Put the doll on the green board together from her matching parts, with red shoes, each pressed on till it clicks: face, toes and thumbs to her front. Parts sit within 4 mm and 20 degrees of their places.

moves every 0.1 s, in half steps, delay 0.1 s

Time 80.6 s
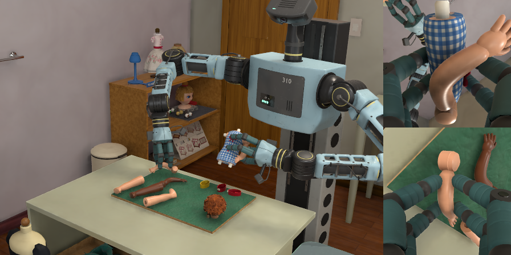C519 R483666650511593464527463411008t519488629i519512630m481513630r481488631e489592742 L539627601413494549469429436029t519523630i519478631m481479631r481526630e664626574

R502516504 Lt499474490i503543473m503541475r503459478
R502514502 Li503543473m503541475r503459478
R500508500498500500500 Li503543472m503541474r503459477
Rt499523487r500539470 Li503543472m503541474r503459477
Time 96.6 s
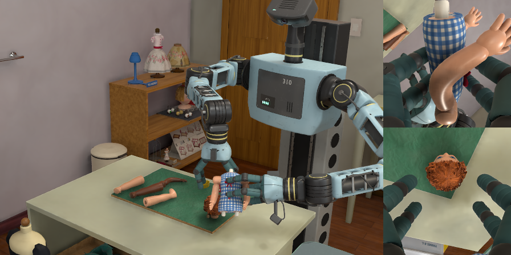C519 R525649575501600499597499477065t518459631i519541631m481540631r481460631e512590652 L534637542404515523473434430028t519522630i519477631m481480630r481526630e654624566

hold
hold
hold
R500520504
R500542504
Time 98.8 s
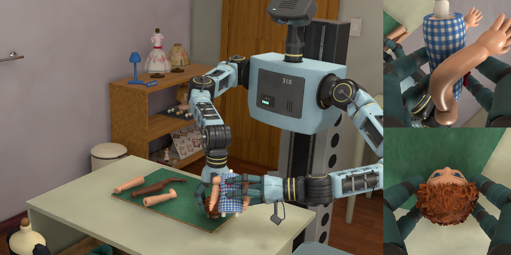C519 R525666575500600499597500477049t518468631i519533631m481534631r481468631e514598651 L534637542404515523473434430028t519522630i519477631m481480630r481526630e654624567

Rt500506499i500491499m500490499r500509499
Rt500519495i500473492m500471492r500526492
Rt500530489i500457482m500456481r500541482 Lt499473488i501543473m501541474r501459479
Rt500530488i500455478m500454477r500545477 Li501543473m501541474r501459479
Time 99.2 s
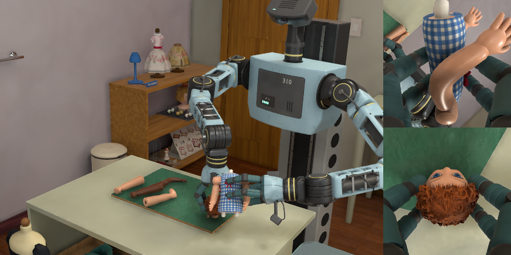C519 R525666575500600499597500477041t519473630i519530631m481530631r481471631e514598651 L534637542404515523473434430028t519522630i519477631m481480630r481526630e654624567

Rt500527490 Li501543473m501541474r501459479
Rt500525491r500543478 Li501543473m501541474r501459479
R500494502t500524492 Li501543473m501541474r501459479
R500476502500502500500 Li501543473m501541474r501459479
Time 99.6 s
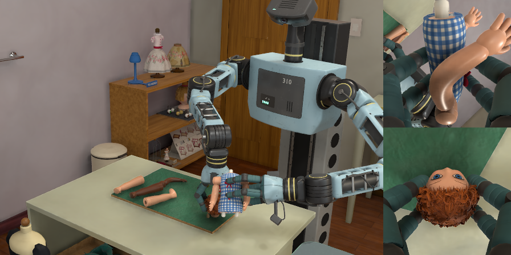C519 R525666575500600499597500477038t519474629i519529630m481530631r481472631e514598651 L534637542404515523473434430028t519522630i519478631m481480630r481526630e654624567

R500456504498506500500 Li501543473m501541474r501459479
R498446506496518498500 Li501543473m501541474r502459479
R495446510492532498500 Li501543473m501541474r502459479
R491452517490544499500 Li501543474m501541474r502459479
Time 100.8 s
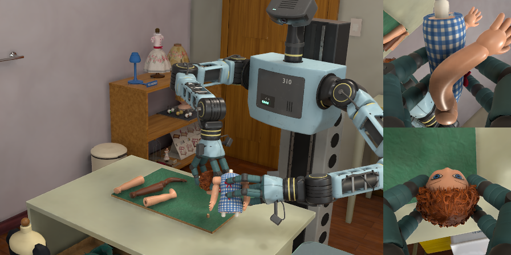C519 R519648582499599485564489424038t519474629i519529630m481530631r481472631e498588664 L534637542404515523473434430028t519522630i519478631m481480630r481526630e654624567

R480472531490550493500 Li502543474m502541474r502459479
R480472531489550491500e470484542 Li502543474m502541474r502459479
R480472531487550489500 L500498506i502543474m502541474r502459479
R480472531487552489500 L497504520i502543474m502541474r502459479
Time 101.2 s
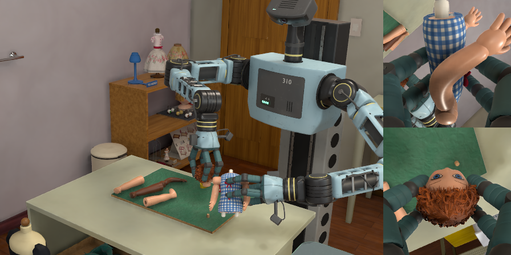C519 R516644586499598480544482412038t519474629i519529630m481530631r481472631e494587669 L534637542404515523473434430028t519522630i519478631m481480630r481526630e654624567

R480472531487552489500 L494510540498500500500i502543474m502541474r502459479
R480472529489550489500 L490522567t499473489i502543474m502541474r502459479
R480472529489550487500 L485530589i502543474m502541474r502459479
R480472529489550487500 L484538605i502543474m502541474r502459479
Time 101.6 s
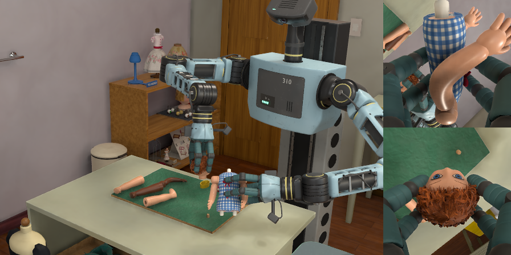C519 R513640590498596474517474405038t519474629i519529630m481530631r481472631e490585677 L532639548404515522473434430028t519522630i519478631m481480630r481526630e655624567

R480472531487550485500t499523493i501457479m501455477r501543478 L482538611i502543474m502541474r502459479
R480470531487550485500 L486532599498502500500i502543474m502541474r502459479
R480470531487550483500e483488549 L489526581i502543474m502541474r502459479
R480470529489548483500e486488543 L493516552i502543474m502541474r502459479
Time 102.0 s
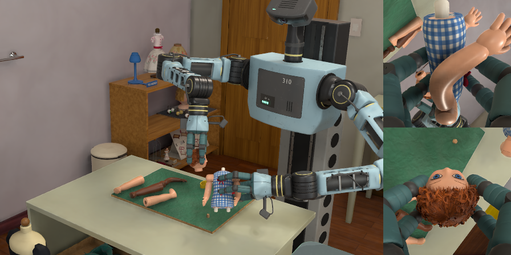C519 R510635595498594467485467407039t519474629i519529630m481530631r481472631e486584686 L530645566404515523473433431028t519522630i519478631m481480630r481526630e657627570

R481470527489548483500 Li502543474m502541474r502459479
R485468525489548483500 Li502543473m502541474r502459479
R491464521487548481500 Li502543473m502541474r502459479
R499462514487548481500 Li502543473m502541474r502459479
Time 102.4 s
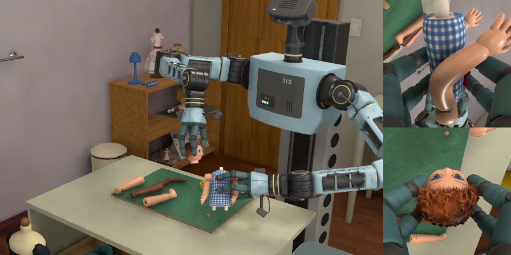C519 R507631598498593462461464415039t519474629i519529630m481530631r481472631e484583691 L529647569404516523473433431028t519522630i519478631m481480630r481526630e657628570

R508462506487548479500 Li502543473m502541474r502459479
R516466495489548479500 Li502543473m502541474r502459479
R523470487489546477500 Li502543473m502541474r502459479
R527474482487546477500 Li502543473m502541474r502459479
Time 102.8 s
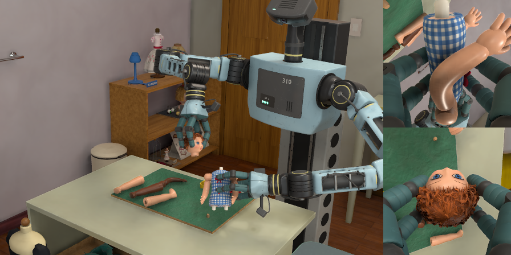C519 R508625598497590456434465433039t519474629i519529630m481530631r481472631e484582694 L529646569404516523473433431028t519522630i519478631m481480630r481526630e657628570

R531478480487546477500 Li502543473m502541474r502459479
R531480478487546477500i501458479m501455476r501543477e505492484 Li502543473m502541474r502459479
R531480478487546475500 Li502543473m502541474r502459479
R531482476487544475500 Li502543473m502541474r502459479
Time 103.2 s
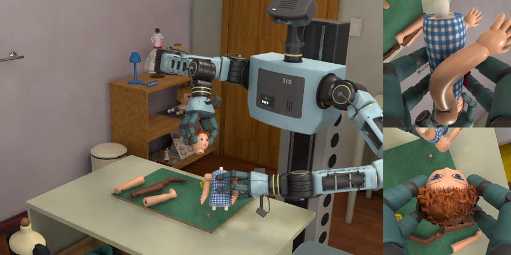C519 R513622595497587451418470452039t519474629i519529630m481530631r481472631e484581692 L529646569404516523473433431028t519522630i519478631m481480630r481526630e657628570

R531482476487544475500 Li502543473m502541474r502459479
R531482476486544473500 Li502543473m502541474r502459479
R533482476486544473500 Li502543473m502541474r502459479
R531482478486544471500 Li502543473m502541474r502459479
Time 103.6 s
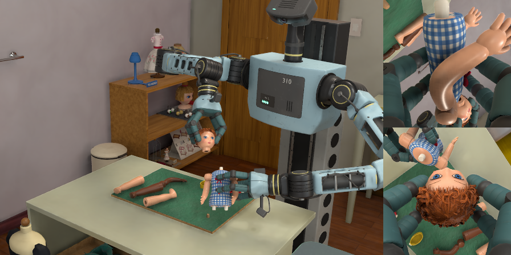C519 R517619591497584446405480475039t519474629i519529630m481530631r481472631e485581689 L529647569404516523473433431028t519522630i519478631m481480630r481526630e657628570

R533484478486542471500 Li502543473m502541474r502459479
R531486476486542471500e509500477 Li502543473m502541474r502459479
R533490474486542471500e509500477 Li502543473m502541474r503459479
R531498474486542469500 Li502543473m502541474r503459479
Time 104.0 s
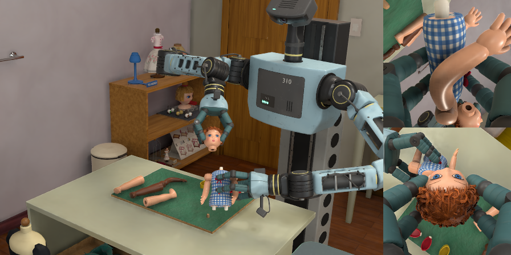C519 R523617586496580441400497502039t519474629i519529630m481530631r481472631e487581685 L529646569404516523473433431028t519522630i519478631m481480630r481526630e657628570

R529508476486538471500 Li502543473m502541474r503459479
R523526479489530477500 Li502543473m502541474r503459479
R515540485491520484500 Li502543473m502541474r503459479
R510536491 Li502543473m502541474r503459479
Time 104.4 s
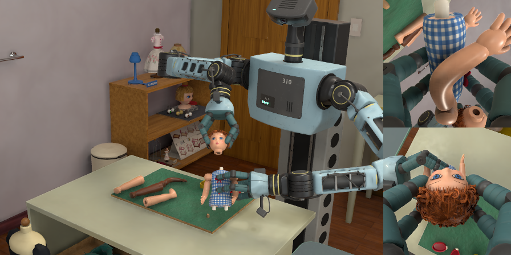C519 R526619582496577437402510519039t519474629i519529630m481530631r481472631e488582682 L529646569404516523473433431028t519522630i519478631m481480630r481526630e657628570

R504524498498504496500 Li502543473m502541474r503459479
Li502543473m502541474r503459479
R500502502 Li503543473m503541474r503459479
Rt499523494i501458480m501455476r501543477 Li503543473m503541474r503459479
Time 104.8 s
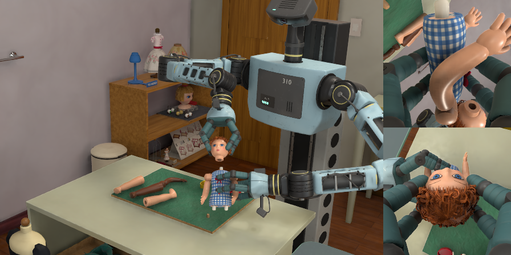C519 R527623581496577436403513522039t519474629i519529630m481530631r481472631e488585681 L529646569404516523473433431028t519522630i519478631m481480630r481526630e657628570

Ri501458480m501455476r501543477 Li503543473m503541474r503459479
R500500504i501458480m501456476r501543477 Li503543473m503541474r503459479
R503508510504500500500i501458480m501456476r501543477 Li503543473m503541474r503459479
R507518520510500501500i501458480m501456476r501543477 Li503543473m503541474r503459479
R510528528516498501500i501458480m501456476r501543477 Li503543473m503541473r503459478
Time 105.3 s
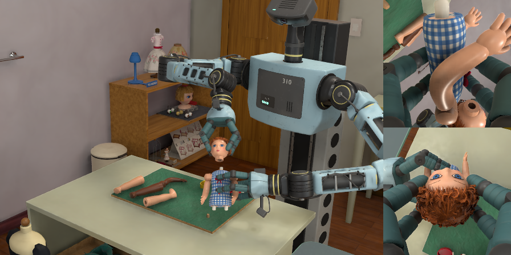C519 R527623581496577436403513521039t518473630i519529630m481530631r481472631e488585681 L529646569404516523473433431028t519522630i519478631m481480630r481526630e657628570

R512532531518498501500i501458480m501456476r501543477 Li503543473m503541473r503459478
R509526526514498501500i501458480m501456476r501543477 Lt499474489i503543473m503541473r503459478
Ri501458480m501456476r501543477 Li503543473m503541474r503459479
Ri501458480m501456476r501543477 Li503543473m503541474r503459479
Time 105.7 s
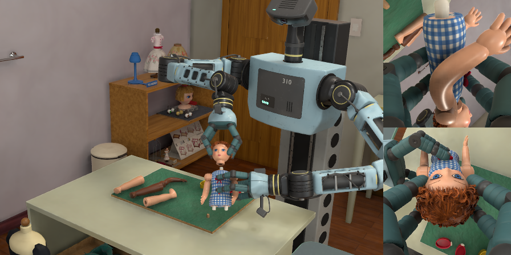C519 R528628585496582443403510522039t518473630i519529630m481530631r481472631e488586680 L529646569404516523473433431028t519523630i519478631m481480630r481526630e657628570

Ri501458480m501456476r501543477 Li503543473m503541473r503459478
Ri501458480m501456476r501543477 Li503543473m503541473r503459478
Ri501458480m501456476r501543477 Li503543473m503541473r503459478
Ri501458480m501456476r501543477 Li503543473m503541473r503459478
Ri501458480m501456476r501543477 Li503543473m503541473r503459478
R502500500500498500500i501458479m501456475r501543476 Li503543473m503541473r503459478
R502502498i501458479m501456475r501543476 Li503543473m503541473r503459478
R502506496i501458480m501456476r501543476 Li503543473m503541473r503459478
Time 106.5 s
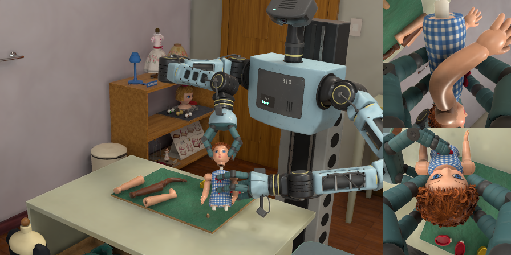C519 R529629586496583444403510522039t518473630i519528630m481530631r481472631e488586680 L529646569404516523473433431029t519523630i519478631m481480630r481526630e657628570

R500508496i501458480m501456476r501543476 Li503543473m503541473r503459478
R500508496i501458480m501456476r501543476e504496494 Li503543473m503541474r503459479
R500508494i501458480m501456476r501543476e502498496 Li503543472m503541473r503459478
R500508494i501458480m501456476r501543476 Li503543472m503541473r503459478
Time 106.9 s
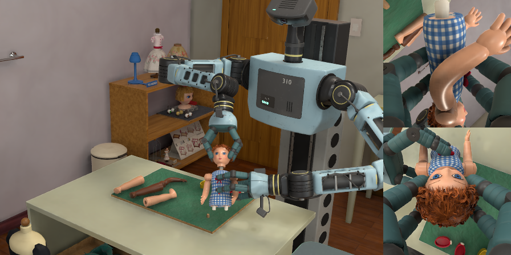C519 R529630585496583444403510521039t518473630i519528630m481530631r481472631e488586679 L529646569404516523473433431029t519523630i519478631m481480630r481526630e657628570

R500508494i501458480m501456476r501543476 L500494504i503543472m503541473r503459478
R500508494i501458480m501456476r501543476 L500492508i503543473m503541474r503459479
R500508494i501458480m501456476r501543476 L501490510i503543473m503541474r503459479
R500508494i501458480m501456476r501543476 L501488512i503543472m503541473r503459478
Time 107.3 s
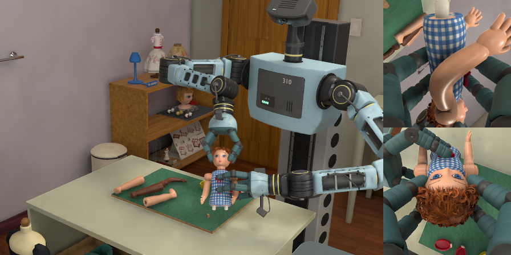C519 R529631584497583444403510521039t518473630i519528630m481530631r481472630e489586678 L529646569404516523473433431029t519523630i519478631m481480630r481526630e657627570

R500510494i501459480m501456476r501543476 L501488512i503543472m503541473r503459478
R500508496i501459480m501456476r501543477 Li503543472m503541473r503459478
R500506500t500526490m500457479r500542479 L501492510t500472487i500542475m500540475r500459480
R500502502 L500496508
R500500504 L500500504
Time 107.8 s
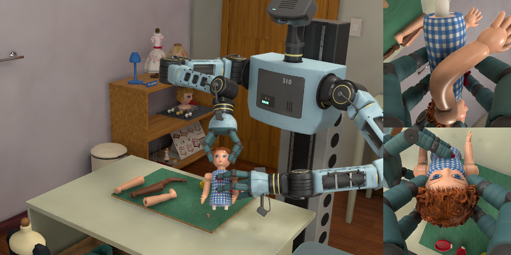C519 R529631583497583444403510521038t519474629i519528630m481530631r481472630e489586678 L529646569404516523473433431028t519522630i519478631m481480630r481526630e657627570

R498496506 L500502500
L500502500
L500502500
hold
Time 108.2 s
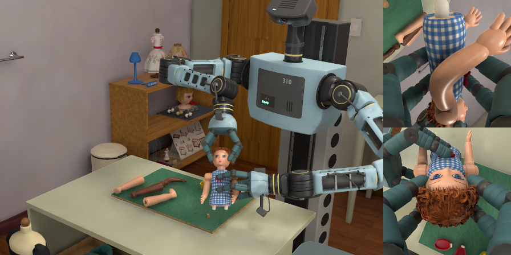C519 R529632584497583445403510521038t519474629i519529630m481530631r481472630e489587678 L529646569404515523473433431028t519522630i519478631m481480630r481526630e657628570

hold
R500496504 Lt499478491i500534483m500532483r500468486
R500498502 L500498502t500492498i500513496m500512496r500488497
R500498502500498504500 L500498502502500498500t500501500i500499500m500499500r500501500
R500498502500494506500 L500498502502502496500t500503500i500497500m500497500r500503500
R500496502499488510500 L500498504502504496500t500505500i500496500m500496500r500505500
R500498502499484514500 L500498504502508494500t500518501i500482500m500480500r500518501
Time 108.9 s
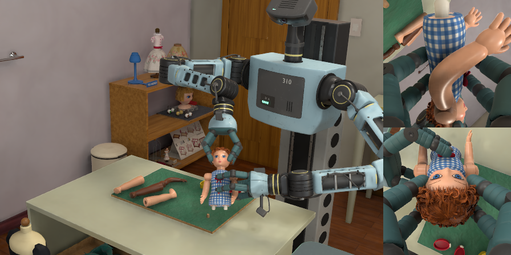C519 R529632584496583445402509520038t519474629i519528630m481530631r481472630e489586678 L529646569404516524472433431033t519525630i519475631m481477631r481528630e657627570

R500498502499480516500 L500496504502510492500t499530500i500471499m500468499r500534499
R502498504499480518500 L500496502502510492500t499536500i500463500m500461500r500545495
R500498504501480518500 L500496502502510492500t499524500r500529498
R500498504501480518500 L500498504504510492500t500514499i500483499r500511500
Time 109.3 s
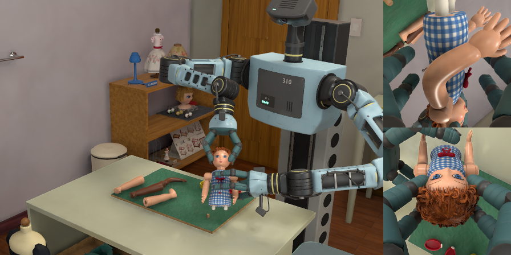C519 R529632584495583444401501510038t519474629i519528630m481530631r481472630e489586678 L529646569406519528467435432085t519552631i519451632m481451632r481556631e656625568

R498496502501478518500 L498496504504510492500r500498502
R498496502499478518500 L498496504504510492500t500502500
R498496502499478518500 L498496504502510492500
R500498504499480518500 L500496502502510492500
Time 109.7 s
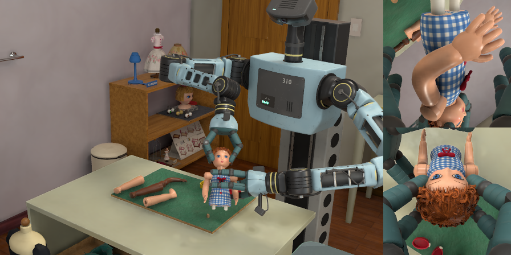C519 R528632584493583444400491499038t519474629i519528630m481530631r481472630e489585678 L529646570408523533460438432111t519566631i519434631m481434631r481567630e654624567

R500498504501480518500e502486500 L500498502502510492500
R500498502501480518500 L500496502502512492500
R500498502501480516500 L498496504502512492500
R498498502499480516500 L498496502502512492500
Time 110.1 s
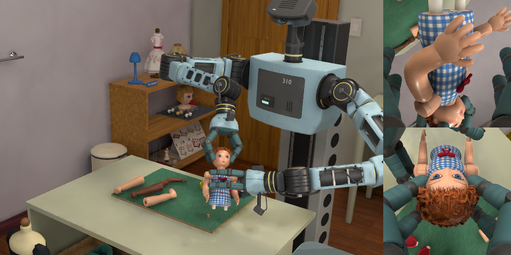C519 R528632584491582444403481488038t519474629i519528630m481530631r481472630e490583678 L529646570412526539454441434111t519566631i519434631m481434631r481566631e652623566

R498498504499478516500 L498496502502510492500
R498498504499478518500 L498496504502510492500
R500498502501478518500 L500496504502510494500
R500498502501480518500 L500496502502512494500
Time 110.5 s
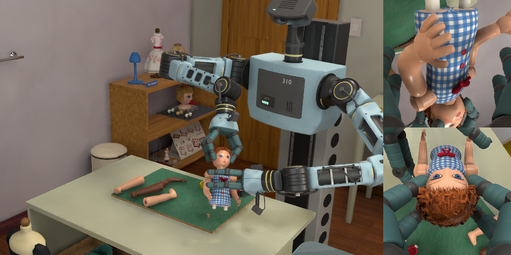C519 R528632584490582443407473477038t519474629i519528630m481530631r481472630e490582678 L529645570415529544447444437111t519566631i519434631m481434631r481566631e649623564

R500498502501480518500 L500496502502512494500
R500496502499480518500 L498496502502512492500
R500496502499478518500 L498496504502510492500
R500496502499478518500 L498496502502510492500
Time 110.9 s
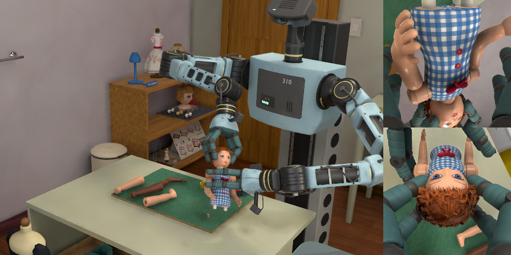C519 R528632584489581442413464466038t519474629i519528630m481530631r481472630e490581678 L529645570419532550441446439111t519566631i519434631m481434631r481566631e647623563

R498498504501480518500 L500496502502512494500
R498498504501480516500 L498496502502512494500
R500498502501480516500e502490500 L498496502502512494500
R500498502499480516500 L498496502502510494500
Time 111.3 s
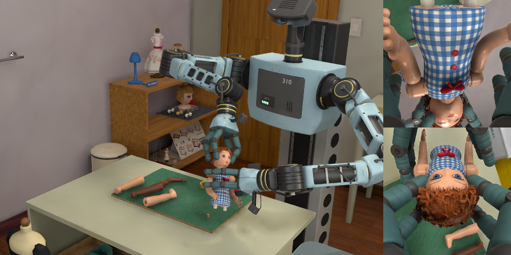C519 R528631584488580441422455455038t519474629i519528630m481530631r481472630e490580678 L528645571424534556435450443111t519566631i519434631m481434631r481566631e643622562

R500498502499482516500 L500498502500510494500
R500498502499486512500 L500498504500508496500
R500496502500490508500i501458479m501456478
L500498502500502498500
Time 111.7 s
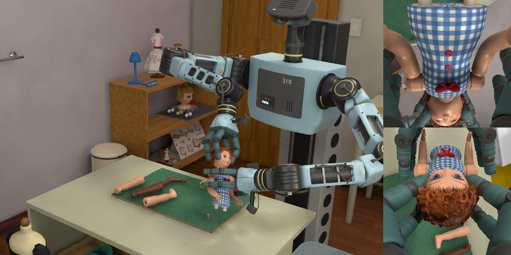C519 R528631583487579440431449448038t519474629i519528630m481530631r481472630e490578678 L528645571428536560431452446111t519566631i519434631m481434631r481566631e641622562

R500498504 L500498502
hold
hold
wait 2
L500498502498500500500t500495500i500505500m500506500r500494500
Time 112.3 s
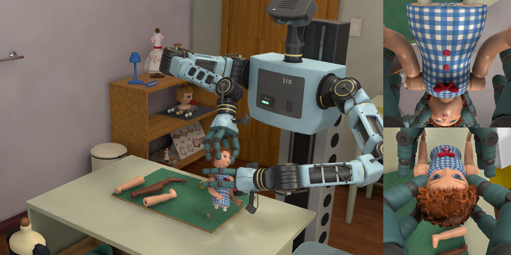C519 R528631584487579440432449447038t519474629i519528630m481530631r481472630e490578678 L528645571429537560430452447111t519566631i519434631m481434631r481566631e640622562

L502498502496500498500
Lt500495500i500505500r500494500
Lt500496500i500505500m500505500r500494500
Lt500495500i500505500m500505500r500494500
Li500505500m500505500r500494500
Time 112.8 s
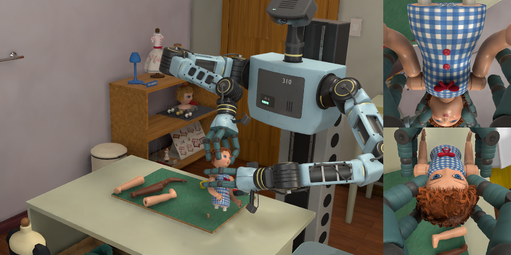C519 R528631584487579440432449447038t519474629i519528630m481530631r481472630e490578678 L528645571429538559430452447104t519560631i519440631m481440631r481559631e641622562

Lt500499500i500499500m500505500r500495500
Rt499525491i501458479m501457478r501543478 Lt500495501i500509502m500508502r500491502
Ri501458480m501457478r501543479 Lt500481502i500530502m500529501r500471501
Ri501458480m501456478r501542479 Lt500467500i500551496m500548496r500453495
Rt500519494i501467487m501465486r501534486 Lt500463499i500556493m500554492r500446491
Rt500507498i500488497m500487497r500512497
Rt500499500i500501500m500501500r500499500 Lt500465499
Rt500497500i500503500m500503500r500497500 Lm500554492
Rt500496500i500504500m500505500r500496500
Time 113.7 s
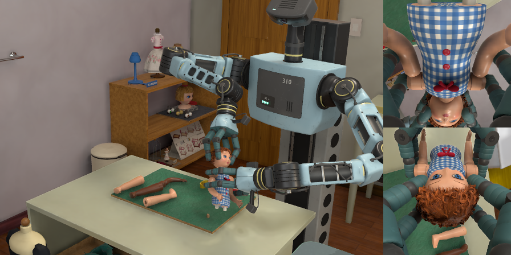C519 R528631584487579440432449447041t519472629i519530630m481531631r481470630e490578678 L528645571429538559430452447095t519555631i519443631m481446631r481553631e641622562

Rt500491501i500507500m500507500r500492500
R500498502t500490502i500508501m500508500r500492501
Ri500506501m500505500
Rt500498501i500502501m500501500r500498500
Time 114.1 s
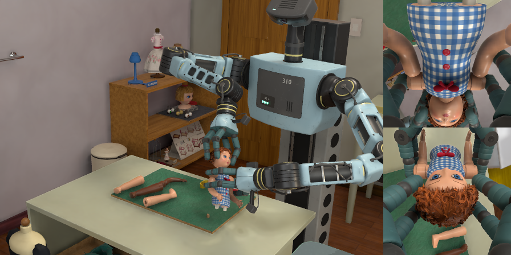C519 R528631584487579440432449447056t519464630i519536630m481537631r481464631e490578678 L528645571429538559430452447095t519555631i519443631m481446631r481553631e641622562

hold
R500498504
R503490510
R503480516
R505468526
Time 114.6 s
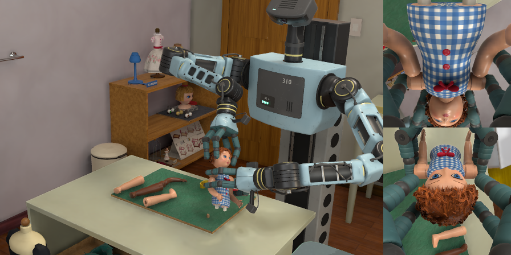C519 R528631584487579440432449447060t519462631i519538631m481539631r481462631e490578678 L528645571429538559430452447095t519555631i519443631m481446631r481553631e641622562

R508458536 L500498504
R507456546506494500500 L504496504494504502500
R505458556514488501500 L506494506490512505500
R501470562522482501500e492474537 L512492507482520509500
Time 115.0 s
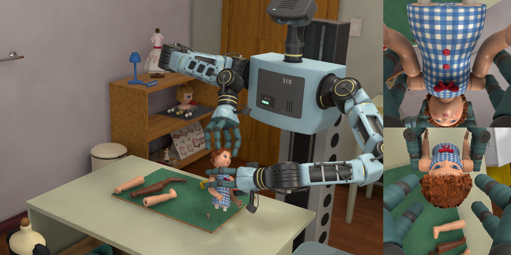C519 R529625589488580441433450446060t519462631i519538631m481539631r481462631e489576682 L529645571430539560430451449095t519555631i519443631m481446631r481553631e641622562

R498484566524480503500 L517490509477528511500
R494500568526480503500 L521488509471534514500
R492512569526480503500 L521486509467536516500
R492522569526480501500 L521486509467538516500
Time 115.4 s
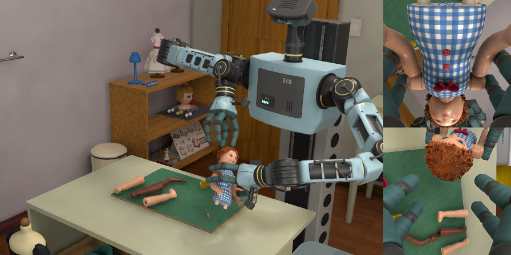C519 R529623599492586450440456433060t519462631i519538631m481539631r481462631e488572688 L531643572436542564427441466095t519555631i519443631m481446631r481553631e639621561

R494530564526480501500 L521486511467538516500
R501538560526480501500 L523486511467538514500e485484491
R509544552526480503500 L523486511467538516500e487482491
R520550541526480503500 L523486511469538514500
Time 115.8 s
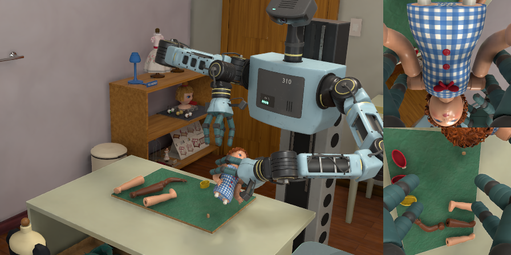C519 R528627609497592462448466422060t519462631i519538631m481539631r481462631e486574692 L535642573446549568428431493095t519555631i519443631m481446631r481553631e638619560

R528554528526480503500 L523486511469538516500
R535558516526478503500 L521486511467538516500
R539558508526478501500 L523488511467538516500
R542558502524480501500 L523486511467538516500
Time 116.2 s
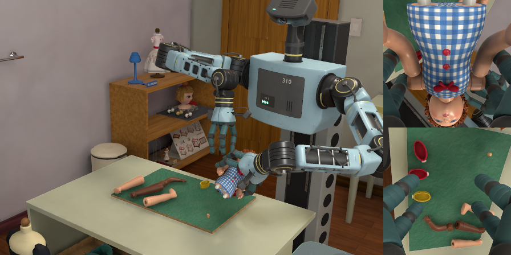C519 R533637614499597477459478411060t519462631i519538631m481539631r481462631e487577687 L539640575457558569437426523095t519555631i519443631m481446631r481553631e636616559

R542558500524480501500e524516437 L523486511467538514500
R542558500524480503500 L521486511467538514500
R540558500524480503500 L521486511469536514500
R534558500522480503500 L521486511469536516500
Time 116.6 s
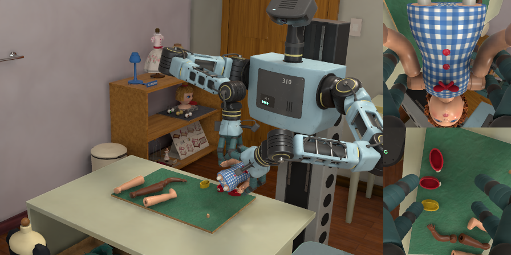C519 R539646614500599489468489406060t519462631i519538631m481539631r481462631e489579679 L542639576464566566448427545095t519555631i519443631m481446631r481553631e635615558

R528558500520482501500 L523486513469536516500
R518554501514488501500 L521486511471534514500
R510546501508492500500 L519488511475530511500
R504530502 L512490507482520507500
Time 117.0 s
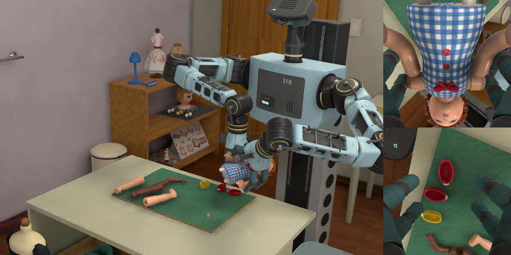C519 R543655614500600499476499403060t519462631i519538631m481539631r481462631e494583671 L545637577471574561465433565095t519555631i519443631m481446631r481553631e635613557

hold
R500506504500500500500
hold
hold
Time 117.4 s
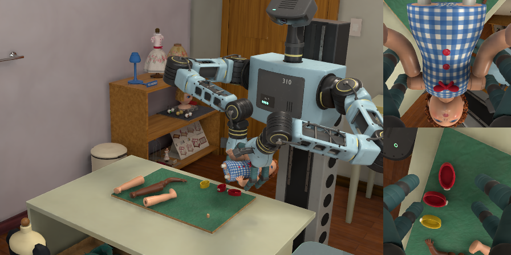C519 R543658614500600500478500403060t519462631i519538631m481539631r481462631e494585670 L547636578473577558471436571095t519555631i519443631m481446631r481553631e635612557

hold
R500510502t500506500i500494500m500494500r500506500
R500524502t500512500i500488500m500488500r500512500
R500540502t500512500i500488500m500488500r500512500
R500552502t500504499i500494499m500494499r500506499
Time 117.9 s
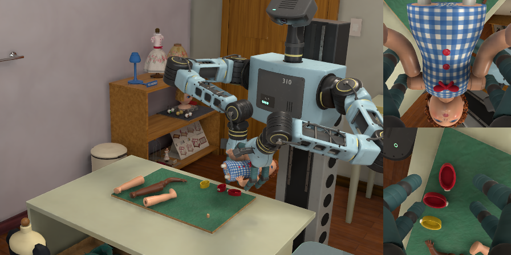C519 R543659614500600500477500403051t519467631i519534631m481534631r481466631e494586670 L547636578473577558471436571095t519555631i519443631m481446631r481553631e635612557

R500554502t500514496i500479494m500479494r500521494e504524492
R500552502t500505499i500493499m500494499r500506499e504520494
R500542502t500513497i500481494m500481495r500518495 Le500500500
R500534502t500495502i500507502m500507502r500493503
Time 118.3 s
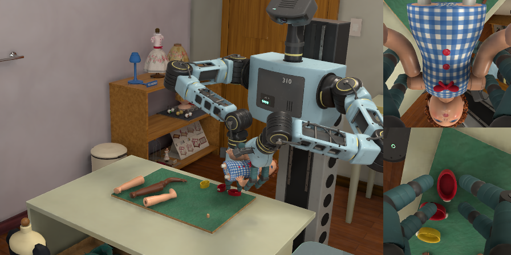C519 R543667614500600500477500403022t519480629i519518629m481518629r481482628e495589668 L547636578473577558471436571095t519555631i519443631m481446631r481553631e635612557

R500518502
Rm500511503
hold
Ri500503501
